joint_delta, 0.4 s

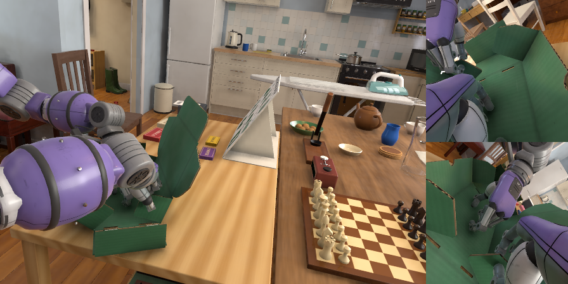R joints 70 39 -55 84 88 -48 -73, 568 -108 833, 38 10 -92, 4 99 12, 0, tips 16 38 105, 21 52 108, 7 45 63, -11 43 56. L joints 59 19 -46 84 55 -64 -33, 505 1 779, 2 0 -100, -35 94 -1, 29, tips 16 -17 107, 16 -77 107, 6 -44 74, -10 -40 66. Torso joints 437. Base. Camera 472 -699 1230, 33 87 -36, 94 -32 11

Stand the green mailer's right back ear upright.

R452513514519520543441500t504509496i500491493m500500501r500500500 L510505505519500477522503t499501501i499496502m500500499r500500500 B500500500
